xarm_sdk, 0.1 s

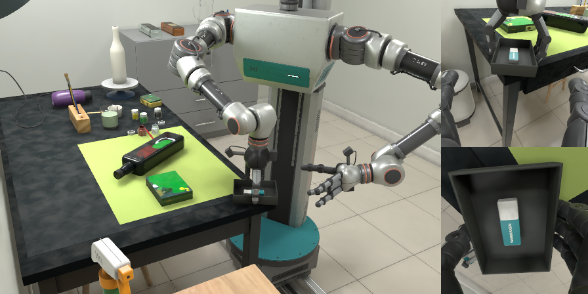R 512 121 30, 0 0 -100, -89 -46 0, 90, tips 0 -58 145, 23 50 147, 0 50 146, -23 50 146. L 442 266 72, 45 -87 -17, -89 -46 0, 126, tips 0 76 145, 23 -103 129, 0 -74 147, -23 -103 129. Base. Camera 1539 576 716, -78 -44 -44, -50 86 2
right.set_servo_cartesian([511.8, 121.4, 29.7, 179.9, -0.2, -62.7])
right.set_gripper_position(608)
right.move_thumb(0.0, -57.7, 144.9)
right.move_index(23.0, 50.1, 146.6)
right.move_middle(0.0, 50.2, 146.4)
right.move_ring(-23.0, 50.1, 146.3)
left.set_servo_cartesian([442.2, 266.2, 72.3, -179.9, -80.2, -62.6])
left.set_gripper_position(850)
left.move_thumb(0.0, 75.5, 145.0)
left.move_index(23.0, -102.9, 128.9)
left.move_middle(0.0, -74.1, 146.6)
left.move_ring(-23.0, -102.9, 128.9)
base.move(0.0, 0.0, 0.0)

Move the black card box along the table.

right.set_servo_cartesian([512.5, 120.4, 26.8, 180.2, -0.2, -62.7])
right.set_gripper_position(507)
right.move_thumb(0.0, -38.9, 145.7)
right.move_index(23.0, 39.2, 146.6)
right.move_middle(0.0, 40.4, 146.5)
right.move_ring(-23.0, 39.1, 146.3)
left.move_thumb(0.0, 75.7, 144.9)
left.move_index(23.0, -102.2, 128.7)
left.move_ring(-23.0, -102.1, 128.7)
